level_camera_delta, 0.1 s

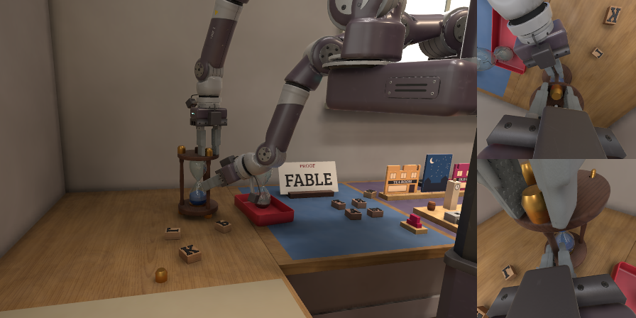R -82 260 857, -76 50 41, 47 0 88, 12. L -82 158 858, 0 100 1, -85 1 -53, 34. Base. Camera 365, 1 21 98, 100 -3 0

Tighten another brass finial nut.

R500501500500500500488 L500500500500493500494 B500500500
